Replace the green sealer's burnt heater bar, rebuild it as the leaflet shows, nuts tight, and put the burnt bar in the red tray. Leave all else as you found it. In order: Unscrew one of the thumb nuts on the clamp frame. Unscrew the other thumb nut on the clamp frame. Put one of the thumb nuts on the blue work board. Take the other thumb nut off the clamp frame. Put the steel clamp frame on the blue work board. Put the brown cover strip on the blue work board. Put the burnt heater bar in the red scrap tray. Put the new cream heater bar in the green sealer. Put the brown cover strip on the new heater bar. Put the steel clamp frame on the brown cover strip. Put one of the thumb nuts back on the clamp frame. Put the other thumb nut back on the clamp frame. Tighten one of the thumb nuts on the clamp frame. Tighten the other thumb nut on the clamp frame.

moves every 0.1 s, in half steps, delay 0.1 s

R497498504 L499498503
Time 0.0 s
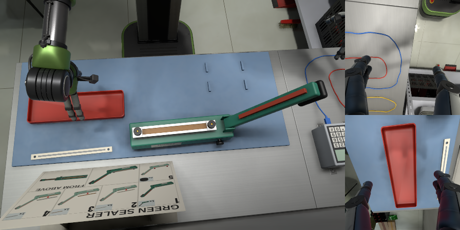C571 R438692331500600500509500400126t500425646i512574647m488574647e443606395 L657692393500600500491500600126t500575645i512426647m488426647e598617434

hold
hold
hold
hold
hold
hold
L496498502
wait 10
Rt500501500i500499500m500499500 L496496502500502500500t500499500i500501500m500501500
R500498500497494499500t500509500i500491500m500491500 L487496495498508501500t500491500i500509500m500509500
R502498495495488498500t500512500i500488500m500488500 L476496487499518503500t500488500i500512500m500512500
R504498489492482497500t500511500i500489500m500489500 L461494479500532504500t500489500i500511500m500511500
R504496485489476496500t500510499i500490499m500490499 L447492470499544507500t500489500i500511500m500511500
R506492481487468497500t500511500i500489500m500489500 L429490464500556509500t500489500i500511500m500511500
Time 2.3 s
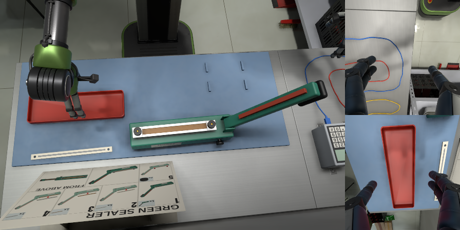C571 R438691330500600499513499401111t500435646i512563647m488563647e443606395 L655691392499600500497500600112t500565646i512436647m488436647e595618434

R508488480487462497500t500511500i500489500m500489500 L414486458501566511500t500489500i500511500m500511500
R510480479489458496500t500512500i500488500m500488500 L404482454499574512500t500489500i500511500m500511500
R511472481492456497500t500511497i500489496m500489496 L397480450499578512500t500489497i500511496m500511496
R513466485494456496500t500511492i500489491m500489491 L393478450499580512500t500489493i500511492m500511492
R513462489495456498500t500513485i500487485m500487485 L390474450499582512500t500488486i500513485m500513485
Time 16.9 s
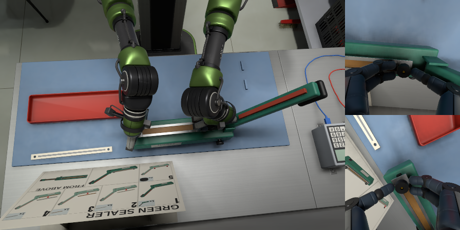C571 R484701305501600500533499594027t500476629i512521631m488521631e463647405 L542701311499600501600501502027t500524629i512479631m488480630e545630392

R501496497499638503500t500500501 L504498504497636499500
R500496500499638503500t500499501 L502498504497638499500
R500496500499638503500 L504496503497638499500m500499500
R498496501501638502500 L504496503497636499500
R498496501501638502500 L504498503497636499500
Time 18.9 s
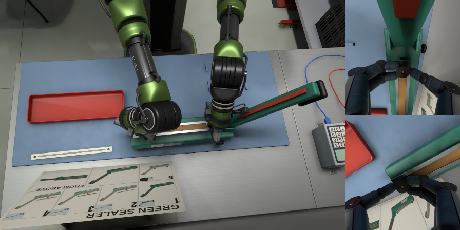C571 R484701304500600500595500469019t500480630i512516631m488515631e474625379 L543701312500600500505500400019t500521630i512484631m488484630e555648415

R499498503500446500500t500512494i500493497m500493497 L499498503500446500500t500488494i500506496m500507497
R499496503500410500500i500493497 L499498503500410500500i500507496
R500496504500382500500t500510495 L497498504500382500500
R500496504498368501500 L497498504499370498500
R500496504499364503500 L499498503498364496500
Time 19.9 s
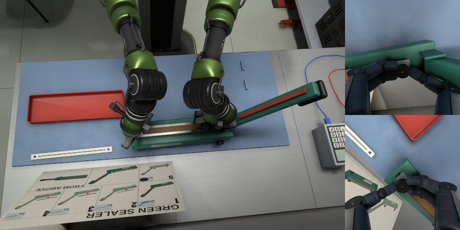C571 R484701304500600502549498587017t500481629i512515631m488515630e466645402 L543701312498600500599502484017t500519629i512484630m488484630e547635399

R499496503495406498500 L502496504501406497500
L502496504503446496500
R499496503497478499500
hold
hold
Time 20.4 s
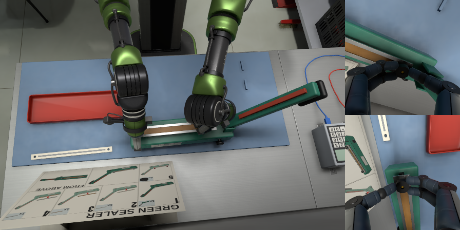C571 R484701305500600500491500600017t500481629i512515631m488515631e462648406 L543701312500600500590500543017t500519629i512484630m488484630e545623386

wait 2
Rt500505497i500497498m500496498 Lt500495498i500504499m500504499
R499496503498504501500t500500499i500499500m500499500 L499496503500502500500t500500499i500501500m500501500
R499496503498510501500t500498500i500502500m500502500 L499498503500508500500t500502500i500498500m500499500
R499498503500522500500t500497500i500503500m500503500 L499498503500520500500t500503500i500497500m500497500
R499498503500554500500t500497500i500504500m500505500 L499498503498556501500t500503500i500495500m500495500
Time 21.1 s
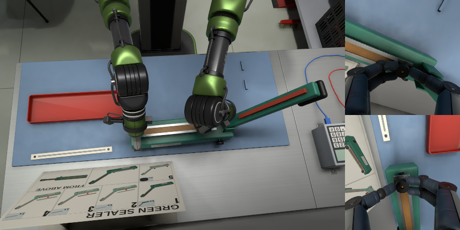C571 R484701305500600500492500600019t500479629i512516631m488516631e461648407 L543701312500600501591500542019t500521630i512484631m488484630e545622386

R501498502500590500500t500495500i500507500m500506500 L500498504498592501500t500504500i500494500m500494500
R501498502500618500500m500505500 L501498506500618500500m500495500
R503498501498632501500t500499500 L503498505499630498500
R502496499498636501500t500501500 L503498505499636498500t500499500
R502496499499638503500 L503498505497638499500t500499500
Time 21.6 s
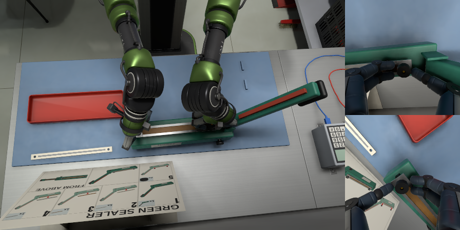C571 R484701305501600501550499587031t500474630i512523631m488523631e466645402 L542701311499600501599501483031t500525630i512477631m488477630e546635398

R500496500499638503500 L502498504497638499500
R498496501499638503500 L502498504497636499500
R498496501499638503500 L504496503497636499500
R498496501502630504500 L503496501496630502500
R496494502502594504500 L502496499496594502500
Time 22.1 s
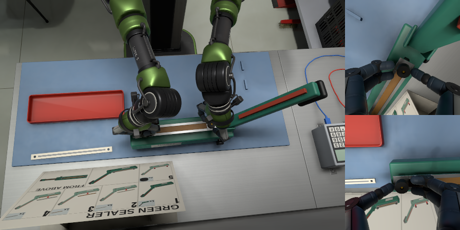C571 R485701305501600499600499508031t500476630i512523631m488523631e472634388 L542701312500600502542502409030t500524630i512477631m488477630e552646412

hold
hold
L499498503498506501500
R498498505500502500500
hold
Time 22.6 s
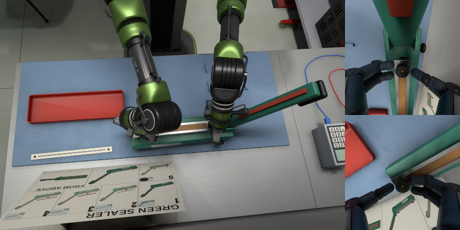C571 R484701304499600500595500467031t500476630i512523631m488523631e474625379 L543701312500600500502500400030t500524630i512477631m488477630e555647415

hold
hold
R501496502t500505500i500494500m500495500 Lt500495500i500505500m500505500
R501496502499498498500 L502498504500498500500
Rt500505500m500495500 Lt500495500i500505500m500505500
R499498503500496500500t500501500i500494500m500495500 L502498504500496500500t500495500i500505500m500505500
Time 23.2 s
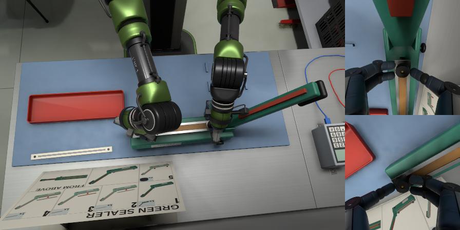C571 R484701304499600500594501467026t500478630i512521631m488521631e474625379 L543701312500600500502500400026t500522630i512479631m488479630e555648415

R499498503500496500500t500499500i500494500m500495500 Lt500500499i500505500m500505500
R502498504500494500500i500497500m500495500 L499500503500496500500t500500499i500505500m500505500
R500498504500490500500i500500499m500495500 L499500503500490500500t500498499i500500499m500500499
R499498503500480500500t500503498i500497498m500499499 L501500502500480500500t500493497i500502498m500502498
R497500504500446500500t500507497i500495498m500498498 L499500503500446500500t500489495i500504497m500504497
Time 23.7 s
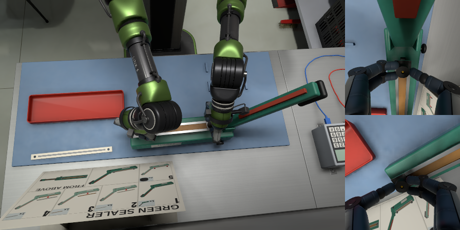C571 R485701304500600500595500470020t500478630i512515632m488515631e474625380 L543701312500600500505500400019t500521630i512485631m488485631e555648415

R497500504500410500500t500509496i500494498m500496497 L499498503500410500500t500488494i500506497m500507497
R500498504500382500500i500494497m500495497 L499498503499382498500
R498498505498370501500t500509496i500493497 L499498503499370498500
R497498504498366501500t500510495i500492496m500494496 L499498503499364498500
R497498504498364501500m500493496 L499498503498364496500
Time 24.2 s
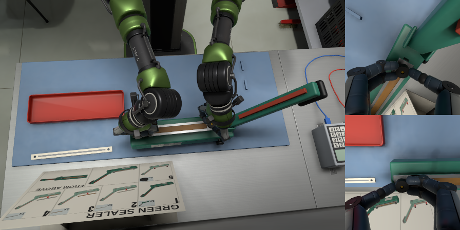C571 R485701304501600501596499529018t500480629i512515631m488514631e472636391 L543701312499600501560502420017t500519629i512485630m488484630e551644410

R499498503498362501500 L499498503500362496500
R499498503496362502500 L499498503500362496500
R499498503496364500500 L499498503501362497500
R499498503496372500500 L501498502501370497500
R500496500495406498500 L502496504503406496500
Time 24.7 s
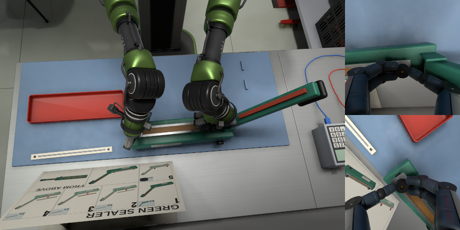C571 R484701305500600502532498595017t500480629i512515631m488514630e465646403 L543701312498600500600502503017t500519629i512485630m488485630e546632395

hold
L502498504502478499500
Rt500509496i500493497m500493497
Rt500506497i500494497m500495497
hold
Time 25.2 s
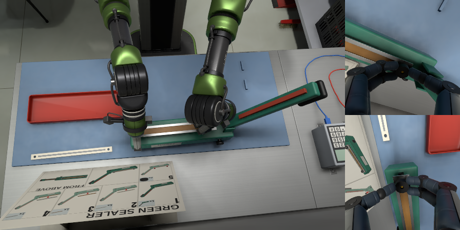C571 R484701305500600500491500600018t500480629i512515631m488515630e461648406 L543701312500600500590500543017t500519629i512484630m488484630e545622386

Rt500503499i500497499m500497499 Lt500495498i500504499m500504499
Rt500501500i500499500m500499500 L499498503500502500500t500501500i500501500m500501500
R501498502500506500500t500499500i500501500m500501500 L499498503500506500500t500502500i500499500m500499500
R501498502500512500500t500497500i500503500m500503500 L500498504499512498500t500503500i500497500m500497500
R499498503500536500500t500496499i500504499m500504499 L500498504500536500500t500503500i500495500m500495500
R499500503500574500500t500495500i500508500m500508500 L500498504500574500500t500504500i500494500m500494500
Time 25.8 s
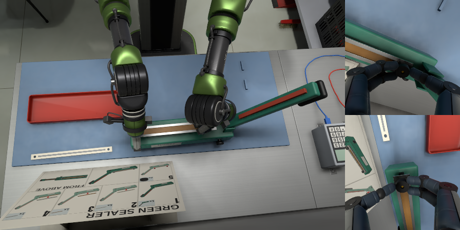C571 R484701305500600500493500600020t500479630i512516631m488516631e462648406 L543701312499600500591501542020t500521630i512484630m488484630e545623386

R502498504500606500500t500498500i500506500m500506500 L500498504500606500500m500495500
R501498502501626502500t500501500 L503498505499626498500t500501499
R503496501499634503500t500501500 L503498505497634499500
R500496500499638503500 L503498505497636499500
R500496500497638504500 L502498504497638499500
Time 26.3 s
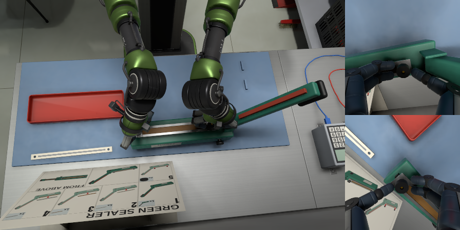C571 R484701305501600501550498587031t500475629i512523631m488523631e466645401 L542701312499600501599501483030t500525629i512478630m488477630e547637400

R499496498499638503500 L504498503497638499500
R500496500499638503500 L503498501497636499500
R498496501501636502500 L503496501497636499500
R497496504502614504500 L503496501496614500500
R497494504502572504500 L502496499496572500500
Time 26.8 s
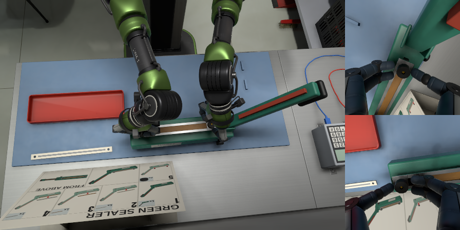C571 R485701304501600499600499498031t500476629i512524631m488523631e473632386 L542701312500600502533502406030t500524629i512477630m488477630e552646413

L502496499496534502500
R497496504 L501498502
R497498504502504499500
hold
hold
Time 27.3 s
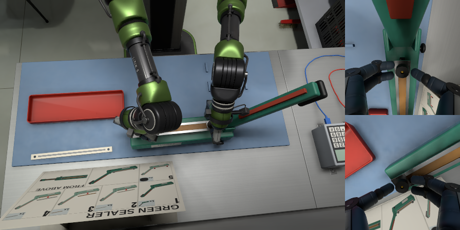C571 R484701305500600500594500467031t500476629i512524631m488523631e474625379 L543701312500600500502500400030t500524629i512477630m488477630e555648415

hold
Rt500504501i500495500m500495500 Lt500497500i500504500m500504500
R499498503498498501500 L499498503500498500500t500496500m500505500
R499498503498496501500t500505500i500494500m500495500 Li500505500
Rt500501500i500494500m500495500 L499498503500496500500t500496500i500505500m500505500
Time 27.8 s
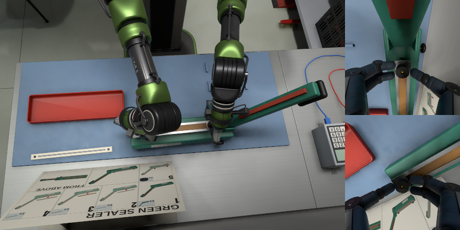C571 R484701304500600500594500467025t500478630i512521631m488520631e474624378 L543701312500600500502500400025t500522629i512480630m488480630e555648415

R500498504499496498500i500494500m500495500 L499498503t500501500i500504500m500505500
R500498504499496498500i500494500m500495500 L499498503500496500500t500501500i500505500m500505500
R500498504500490500500i500500499m500495499 L499498503500490500500i500502500m500500501
R499498503500480500500t500504498i500498498m500499499 L501498502499480498500t500495498i500501499m500501499
R499498503500446500500t500508496i500496497m500497497 L499500503500446500500t500491497i500503498m500504498
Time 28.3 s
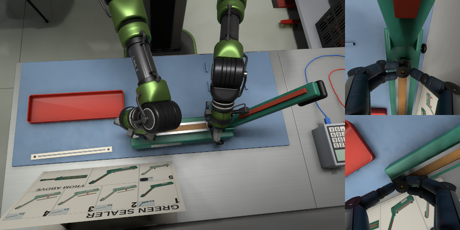C571 R484701304500600500595500470019t500478630i512515632m488515631e474626380 L543701312499600500506500400020t500522629i512485631m488485631e555648415

R499498503500410500500t500509495i500494497m500496497 L499500503500410500500t500491496i500504498m500506497
R500496504500382500500t500507496 L499498503500382500500t500494497i500504498m500504498
R500496504498370501500t500508497m500495498 L499498503499370498500t500493497i500505498m500505498
R500496504498366501500t500508496i500493497m500494497 L499498503498364496500t500492496m500505497
R500496504496364502500t500509496 L501498502498364496500t500491496i500506498m500506497
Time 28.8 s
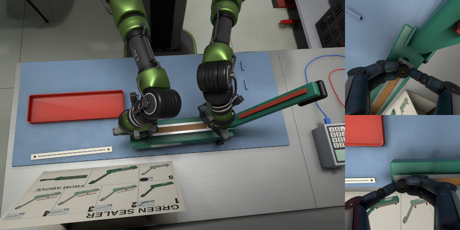C571 R484701304501600501596499529017t500480629i512515630m488514630e471636391 L543701312498600501560502420018t500520629i512485630m488485630e551645411

R499496503496364502500t500509495 L501498502500362496500
R499496503496364502500 L501498502501362497500
R499496503497364499500 L501498502501362497500i500506497
R499496503497370499500 L501498502501370497500
R498496501495406498500 L502496504501406497500
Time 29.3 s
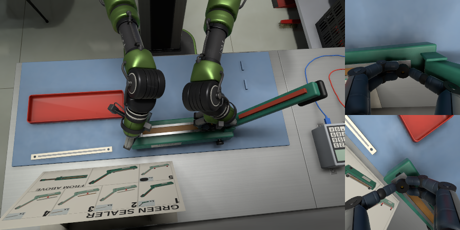C571 R484701305500600502532499595016t500480629i512514630m488514630e465646404 L543701312498600500600502503018t500520629i512485630m488485630e546632395

hold
L503496505502478499500
R501496502
hold
hold
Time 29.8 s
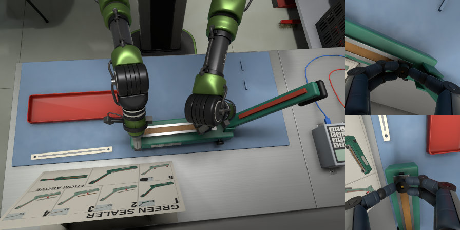C571 R484701305500600499491501600016t500481629i512514630m488514630e461648407 L543701312500600500590501543018t500519629i512485630m488484630e545623386

Rt500505498i500496498m500497498 L500498504t500496498i500503498m500504498
R499496503502504499500t500499500i500499500m500499500 L499498503500504500500t500501500i500501500m500501500
R499496503502508499500t500498500i500501500m500501500 L499498503500508500500t500502500i500499500m500499500
R499496503500520500500t500497500i500503500m500503500 L500498504500520500500t500503500i500497500m500497500
R501498502500554500500t500497500i500504500m500504500 L500498504500554500500t500503500i500495500m500495500
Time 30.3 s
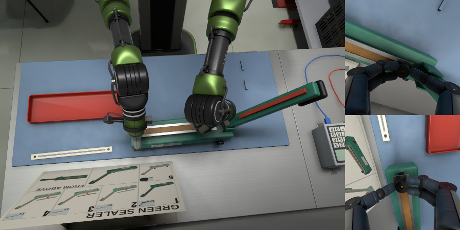C571 R484701305500600500493500600020t500478629i512515631m488515631e461648407 L543701312499600500591500541020t500521629i512484630m488484630e545623386

R501498502500592500500t500496500i500508500m500508500 L500498504500592500500t500503500
R501498502500620500500m500507500 L502498504499620498500i500495500m500495500
R501496502500632500500t500500501i500504500 L503498505499632498500t500500501
R502496499498636501500t500501500m500502500 L503498505497636499500
R502496499499638503500 L502498504497636499500
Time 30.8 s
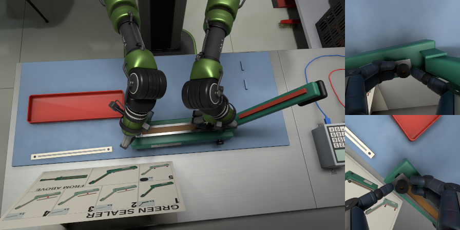C571 R484701305501600501550499587031t500474629i512523631m488523631e466646402 L542701312499600501598501483029t500525629i512478630m488478630e546635398

R500498500499638503500 L504498503497636499500
R500496500499638503500 L504496503497636499500
R498496501501636502500 L504496503497636499500
R498496501501630502500 L503496501496630500500
R495494503502594504500 L502496499496594500500
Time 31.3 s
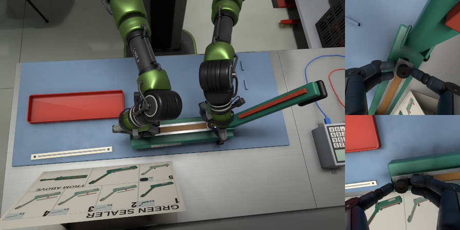C571 R485701304501600499600499508030t500476629i512523631m488523631e473634387 L543701312500600502542502409030t500524630i512477630m488477630e552646412

R496494504502554504500
L500498500498522501500
hold
hold
hold
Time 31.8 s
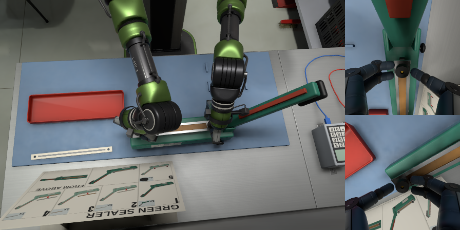C571 R484701304500600500594500467030t500476629i512523631m488523631e474625379 L543701312500600500502500400030t500524630i512477630m488477630e555648415

hold
R501498502500498500500t500505500i500495500m500495500 L499498503500498500500t500495499i500505500m500505500
L500498504
R499498503499496498500t500505500i500495500m500495500 L500498504500496500500t500495500m500505500
R499498503499496498500t500499500i500495500m500495500 Lt500501500i500505500m500505500
R500498504t500499500i500495500m500495500 L500498504500496500500t500501500m500505500
